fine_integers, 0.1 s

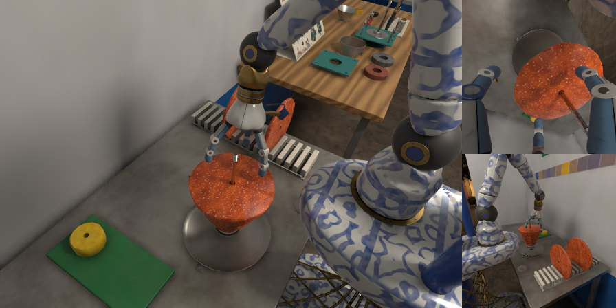R 395 95 247, -6 22 -97, -25 94 23, 133, tips 0 -76 147, 64 36 148, -65 37 148. Base. Camera 173 558 767, 33 -62 -71, -85 -53 7
39475,9491,24655,4078,-30617,-3592,13307,0,-7558,14672,6368,3619,14762,-6518,3667,14758,0,0,0

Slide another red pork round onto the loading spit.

40494,5503,27033,3128,-30736,-3526,11548,0,-6644,14644,5568,3218,14662,-5618,3267,14658,-1,-9,-2
